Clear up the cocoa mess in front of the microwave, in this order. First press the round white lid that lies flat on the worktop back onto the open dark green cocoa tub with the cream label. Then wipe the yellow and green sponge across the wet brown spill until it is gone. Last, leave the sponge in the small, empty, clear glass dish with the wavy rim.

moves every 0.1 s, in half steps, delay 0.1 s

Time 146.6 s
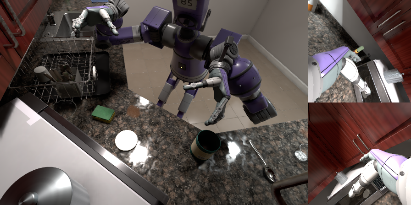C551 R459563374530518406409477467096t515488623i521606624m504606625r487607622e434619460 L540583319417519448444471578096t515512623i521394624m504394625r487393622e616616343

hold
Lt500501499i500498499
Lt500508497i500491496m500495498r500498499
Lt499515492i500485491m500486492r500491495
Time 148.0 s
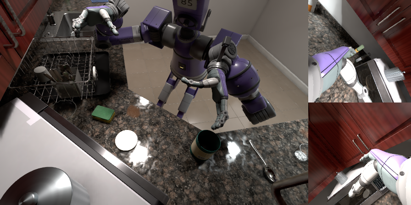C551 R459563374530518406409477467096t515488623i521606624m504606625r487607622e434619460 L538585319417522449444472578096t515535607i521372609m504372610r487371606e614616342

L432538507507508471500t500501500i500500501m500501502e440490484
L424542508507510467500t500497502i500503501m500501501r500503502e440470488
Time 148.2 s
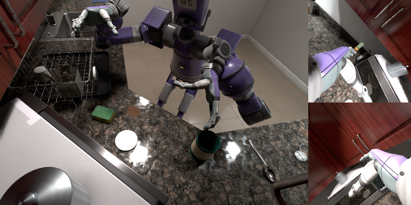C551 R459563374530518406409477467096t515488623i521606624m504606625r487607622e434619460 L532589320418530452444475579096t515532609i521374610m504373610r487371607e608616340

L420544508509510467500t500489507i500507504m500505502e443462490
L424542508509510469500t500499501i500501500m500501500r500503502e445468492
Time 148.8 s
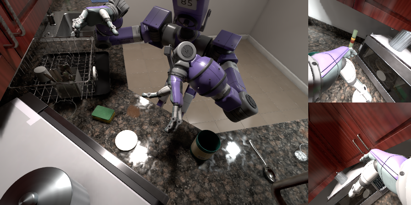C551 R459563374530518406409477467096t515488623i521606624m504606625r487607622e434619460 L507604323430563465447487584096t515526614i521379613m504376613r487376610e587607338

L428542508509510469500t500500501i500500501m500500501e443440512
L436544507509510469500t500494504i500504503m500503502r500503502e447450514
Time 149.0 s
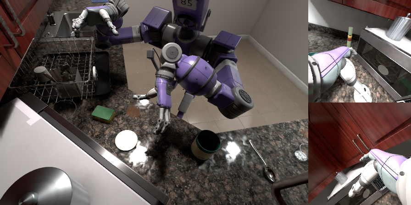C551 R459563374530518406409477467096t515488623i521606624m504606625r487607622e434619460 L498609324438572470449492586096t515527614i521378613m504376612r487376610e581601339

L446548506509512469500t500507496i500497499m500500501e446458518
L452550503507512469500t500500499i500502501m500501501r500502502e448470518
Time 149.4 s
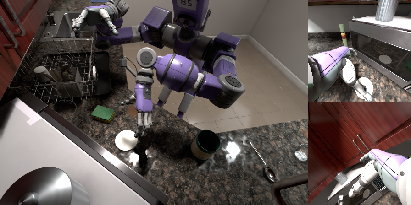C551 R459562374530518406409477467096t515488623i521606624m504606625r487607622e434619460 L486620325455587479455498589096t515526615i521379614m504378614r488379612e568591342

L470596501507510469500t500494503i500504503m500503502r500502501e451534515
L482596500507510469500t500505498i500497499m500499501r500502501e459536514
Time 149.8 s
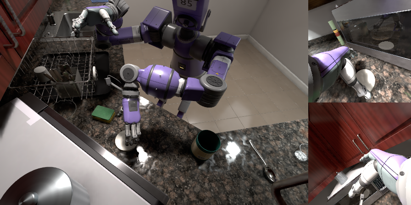C551 R459563374530518406409477467096t515488623i521606624m504606625r487607622e434619459 L481641326476596487462502592096t515520618i521383617m504380616r488381614e557597346

L498558498504506483500t500502499i500501501m500502502e479522510
L498538498503504490500t500497502i500501501m500501501e485512508
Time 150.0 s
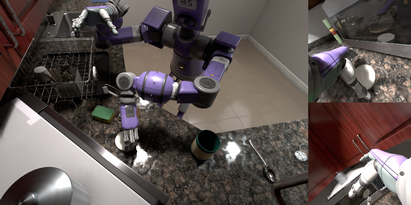C551 R459563374530518406409477467096t515488623i521606624m504606625r487607622e434619460 L480650326484598490465504594096t515519618i521384617m504381616r488382614e554601347

L498520500501502494500t500489504i500505502m500503501e490508505
Lt500501500i500499500m500500501
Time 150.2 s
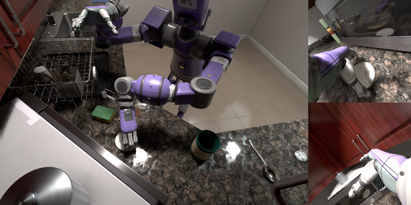C551 R459563374530518406409477467096t515488623i521606624m504606625r487607622e434619460 L480654326489599492467504594096t515519618i521385618m504382618r488382614e552602348

Lt500508497i500497499
hold
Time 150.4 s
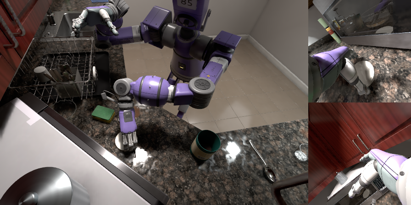C551 R459563374530518406409477467096t515488623i521606624m504606625r487607622e434619460 L480655326490599492467504594096t515511622i521388619m504384618r488382614e552603348

Lt500507497
L502502500
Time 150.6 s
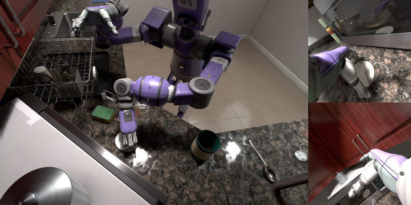C551 R459563374530518406409477467096t515488623i521606624m504606625r487607622e434619460 L480655326490599492467504594096t515521618i521384618m504382619r488382614e552603348

L504506498
L506510497
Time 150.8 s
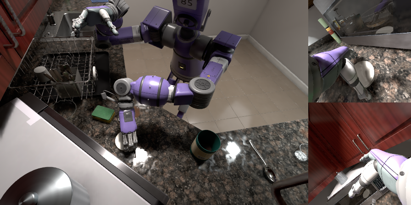C551 R459563374530518406409477467096t515488623i521606624m504606625r487607622e434619460 L480655326490599492467504594096t515523617i521383618m504382619r488382614e552603348

L506510497
L506508497
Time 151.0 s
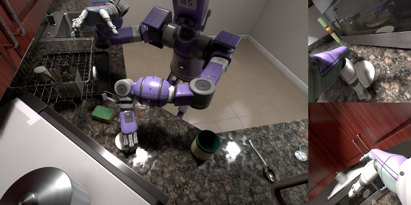C551 R459563374530518406409477467096t515488623i521606624m504606625r487607622e434619460 L481656326490599492467504594096t515523617i521383618m504382619r488382614e553604348

L506508497
L506508497
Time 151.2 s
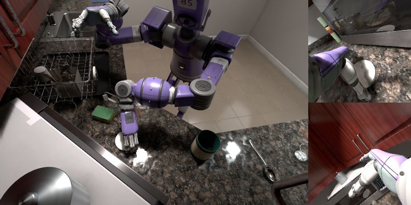C551 R459563374530518406409477467096t515488623i521606624m504606625r487607622e434619460 L482657326490599492467504594096t515523617i521383618m504382619r488382614e553604348

L504508500
L504510500
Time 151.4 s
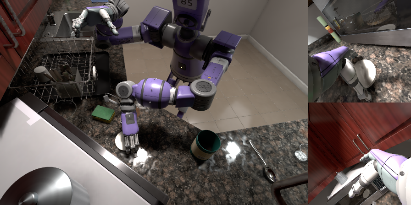C551 R459563374530518406409477467096t515488623i521606624m504606625r487607622e434619460 L482658325490599492467504594096t515523617i521383618m504382619r488382614e554605347

L502510500
L500512500
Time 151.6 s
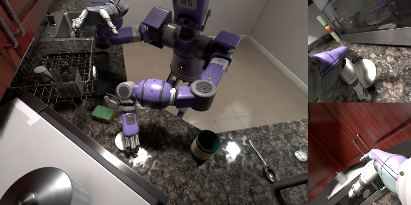C551 R459563374530518406409477467096t515488623i521606624m504606625r487607622e434619460 L483659325490599492467504594096t515523617i521383618m504382619r488382614e554605347

L500512500
L500512500
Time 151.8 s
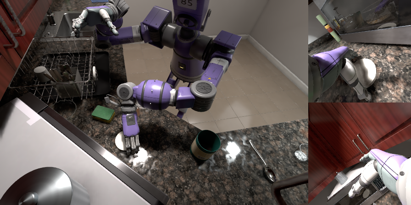C551 R459563374530518406409477467096t515488623i521606624m504606625r487607622e434619460 L483661325490599492467504594096t515523617i521383618m504382619r488382614e554606347

L500510500
L500510500
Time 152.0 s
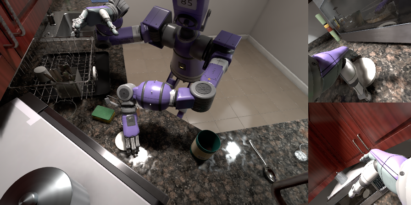C551 R459563374530518406409477467096t515488623i521606624m504606625r487607622e434619460 L483662325490599492467504594096t515523617i521383618m504382619r488382614e554607347

L500512500
L500512500
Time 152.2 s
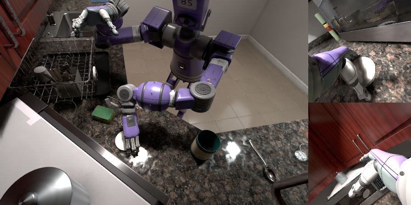C551 R459563374530518406409477467096t515488623i521606624m504606625r487607622e434619460 L483663325490599492467504594096t515523617i521383618m504382619r488382614e554607347

L500500500
hold
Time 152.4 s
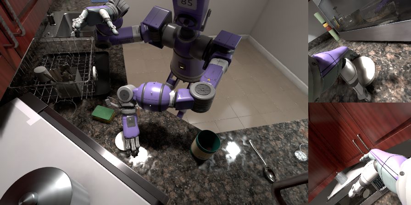C551 R459563374530518406409477467096t515488623i521606624m504606625r487607622e434619460 L483664325489599492467504594096t515524617i521383618m504382619r488382614e554608347

hold
hold
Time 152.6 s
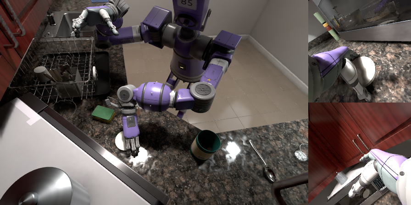C551 R459563374530518406409477467096t515488623i521606624m504606625r487607622e434619460 L483663325490599493467504594096t515524617i521383618m504382619r488382614e554608347

hold
hold
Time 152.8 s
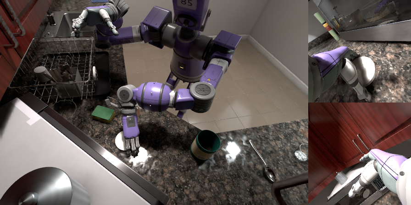C551 R459563374530518406409477467096t515488623i521606624m504606625r487607622e434619460 L483663325490599492467504594096t515524617i521383618m504382619r488382614e554608347

L500496500
L500490500t500498501i500503502m500504502r500502502
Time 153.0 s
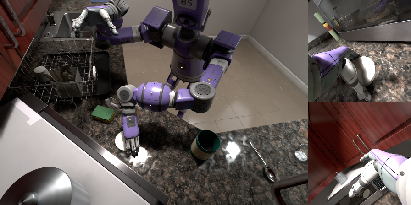C551 R459563374530518406409477467096t515488623i521606624m504606625r487607622e434619460 L483663325490599492467504594096t515524617i521383618m504382619r488382614e554608347

Lt500491505i500508505m500509505r500508505
Lt500488506i500512507m500513506r500512507
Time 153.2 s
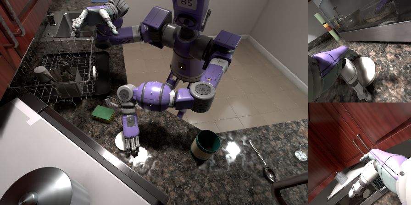C551 R459563374530518406409477467096t515488623i521606624m504606625r487607622e434619460 L483663325490599492467504594096t515524617i521384618m504383619r488382615e554607347

Lt500490505i500512506m500512505r500513505
Lt500493503i500513503m500511502r500512503
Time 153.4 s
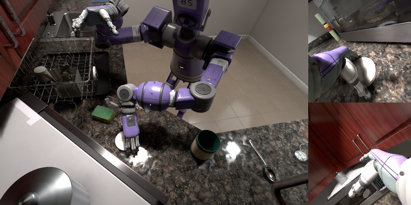C551 R459563374530518406409477467096t515488623i521606624m504606625r487607622e434619460 L483662325490599492467504594096t515517621i521390622m504390623r488388619e554607347

Lt500490503i500512502r500511501
Li500503500m500506500r500505500
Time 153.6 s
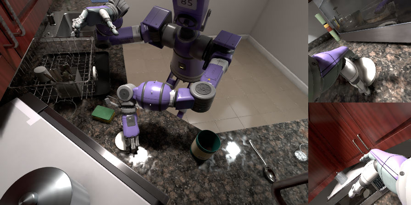C551 R459563374530518406409477467096t515488623i521606624m504606625r487607622e434619460 L483662325490599492467504594096t515513623i521398625m504396625r488397621e554607347

Lt500501499i500498500m500506500r500505500
Lt500502499m500506500
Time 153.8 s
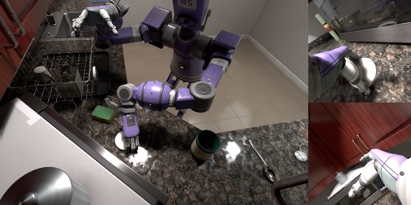C551 R459563374530518406409477467096t515488623i521606624m504606625r487607622e434619460 L483662325490599492467504594096t515511623i521400625m504400625r488402622e554607347

Lt500485503i500514502m500505501r500504500
Lt501464504i499523502m500509501
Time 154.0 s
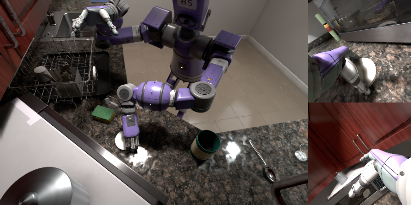C551 R459563374530518406409477467096t515488623i521606624m504606625r487607622e434619460 L483662325490599492467504594096t515513622i521398625m504401625r488404622e554607347

Lt502449501i499530501m500513500
Li499528501m500514500
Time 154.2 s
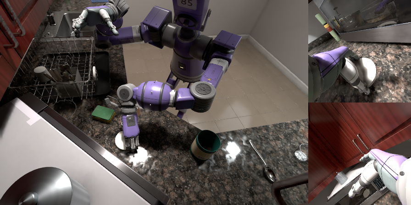C551 R459563374530518406409477467096t515488623i521606624m504606625r487607622e434619460 L483662325490599492467504594094t515510623i521401625m504402625r488406622e554607347

Lt502448500i500533499m500518499r500504500
hold
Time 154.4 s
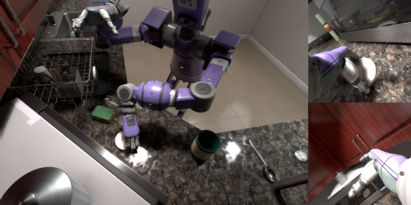C551 R459563374530518406409477467096t515488623i521606624m504606625r487607622e434619460 L483662325490599492467504594092t515509624i521401625m504402625r488406622e554607347

Lr500504500
Lr500506500
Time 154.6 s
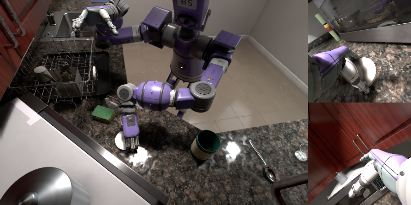C551 R459563374530518406409477467096t515488623i521606624m504606625r487607622e434619460 L483662325490599492467504594092t515509624i521401625m504402625r488408622e554607347

L500500500
L502488500
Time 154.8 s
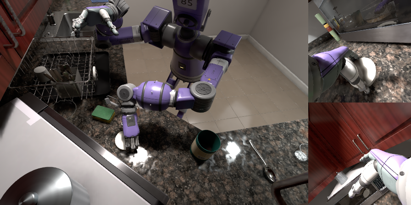C551 R459563374530518406409477467096t515488623i521606624m504606625r487607622e434619460 L483662325490599492467504594092t515509624i521402625m504402625r488409621e554607347

L506472499500502500500
L520454498500504500500
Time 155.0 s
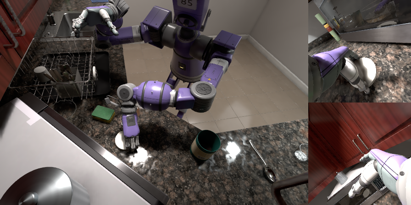C551 R459563374530518406409477467096t515488623i521606624m504606625r487607622e434619460 L483661325490599493467504594092t515510624i521402625m504403625r488409621e554607347

L538442496500506500500
L558442494500512500500e568464473
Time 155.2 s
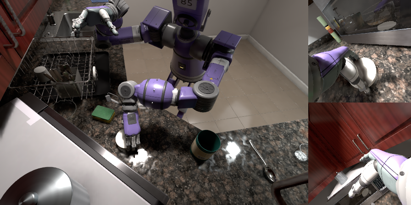C551 R459563374530518406409477467096t515488623i521606624m504606625r487607622e434619460 L485656325490599493469504595092t515510624i521402625m504403625r488410621e557604346

L576444492500518500500e587460471
L586448491500518500500
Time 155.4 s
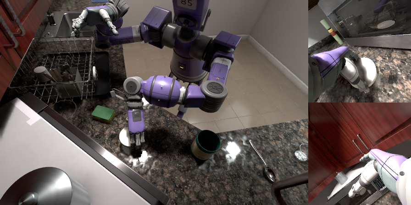C551 R459563374530518406409477467096t515488623i521606624m504606625r487607622e434619460 L491650324489599493473504596092t515510624i521402625m504403625r488410621e564600343

L586450491500516500500
L584452491500516498500
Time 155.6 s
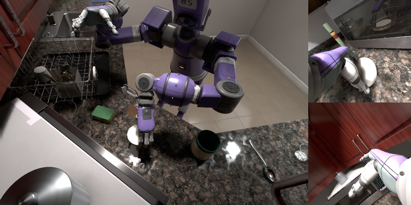C551 R459563374530518406409477467096t515488623i521606624m504606625r487607622e434619460 L498645324488599493478504597092t515510624i521402625m504403625r488410621e575597340

L584450491502518498500
L586450491502518498500
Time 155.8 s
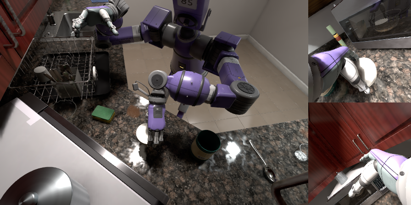C551 R459563374530518406409477467096t515488623i521606624m504606625r487607622e434619460 L509638323488599494486505599092t515510624i521402625m504403625r488410621e586595338

L588456491500516500500e602486511
L591464490500516500500e611492519
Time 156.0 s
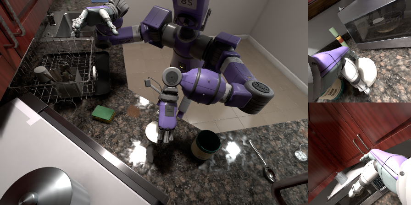C551 R459563374530518406409477467096t515488623i521606624m504606625r487607622e434619460 L518633322488599495493504600092t515510624i521402625m504403625r488410621e597593339

L595472490502514500500e607498527
L595482488502510498500
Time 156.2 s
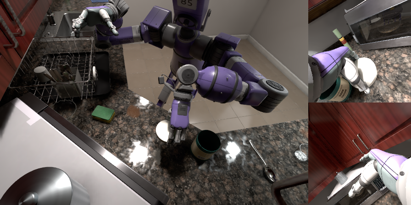C551 R459563374530518406409477467096t515488623i521606624m504606625r487607622e434619460 L528629321487599495499505600092t515510624i521402625m504403625r488410621e609592341

L597494490500506498500
L599504490500506500500t502449500i499532499r501506500
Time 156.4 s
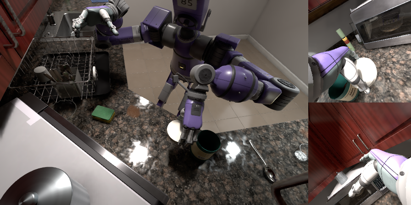C551 R459563374530518406409477467096t515488623i521606624m504606625r487607622e434619460 L539627320487599496503504600092t515510624i521402625m504403625r488410621e620593344

L595510490
L582512491502504500500
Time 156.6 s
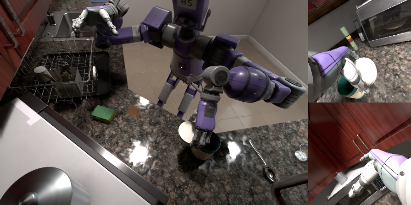C551 R459563374530518406409477467096t515488623i521606624m504606625r487607622e434619460 L550627319487599496505504600092t515510624i521402625m504403625r488410621e632596349

L564510493
L546508495500502498500
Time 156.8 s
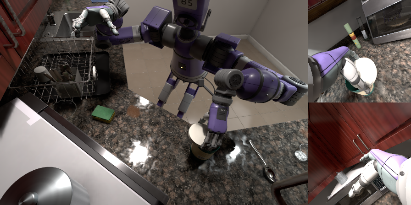C551 R459563374530518406409477467096t515488623i521606624m504606625r487607622e434619460 L559628318487599497507504600092t515510624i521402625m504403625r488410622e640598355

L526504497
L512502499
